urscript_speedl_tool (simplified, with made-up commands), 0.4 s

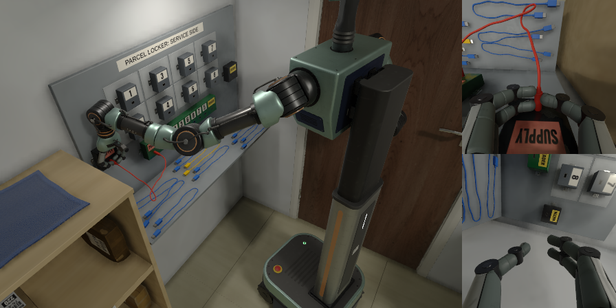R 206 761 1480, -73 14 67, -27 -96 -11, 26, tips 0 -22 145, 12 21 147, -12 21 147. L -482 773 938, -11 99 8, -57 0 -82, 5, tips 0 10 130, 12 -12 130, -12 -12 131. Base. Camera 1849, -3 62 78, 100 5 0

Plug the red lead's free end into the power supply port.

right: speedl(in_tool([-0.001, 0.000, -0.002, 0.00, 0.00, 0.00]), a=5)
right: rq_move(201)
right: set_thumb([0.000, 0.000, 0.000])
right: set_index([0.000, 0.000, 0.000])
right: set_middle([0.000, 0.000, 0.000])
left: speedl(in_tool([0.007, 0.003, -0.003, 0.00, 0.00, 0.00]), a=5)
left: rq_move(255)
left: set_thumb([0.000, 0.011, 0.010])
left: set_index([0.000, -0.008, 0.006])
left: set_middle([0.000, -0.010, 0.007])
set_base([0.000, 0.000, 0.000])
